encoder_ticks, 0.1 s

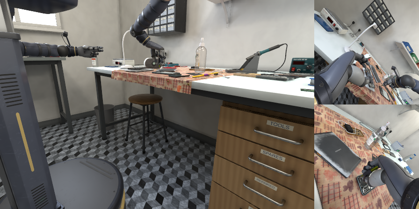R joints 76 20 -108 84 43 -95 132, 582 -164 817, 8 -11 -99, 53 -83 13, 2, tips 15 37 124, 25 57 126, 6 52 123, -10 43 56, -22 42 51. L joints -17 27 7 103 120 -36 -3, 471 230 904, 29 -96 0, -96 -29 0, 35, tips 15 -22 124, 24 -72 125, 6 -72 125, -10 -40 66, -22 -39 59. Torso joints 704. Base. Camera -283 -670 856, 82 49 -29, 52 -86 0
2912,2276,825,3003,2536,964,3547,2,15,37,124,25,57,126,6,52,123,-10,43,56,-22,42,51,1860,2350,2127,3221,3412,1635,2012,35,15,-22,124,24,-72,125,6,-72,125,-10,-40,66,-22,-39,59,704,0,0,2048

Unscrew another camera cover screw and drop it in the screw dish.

2913,2276,826,3004,2537,962,3546,0,17,50,120,22,47,122,6,51,123,-10,43,57,-21,41,52,1860,2350,2127,3221,3412,1635,2012,35,16,-22,124,24,-71,125,6,-72,125,-10,-40,66,-21,-39,59,704,0,0,2048
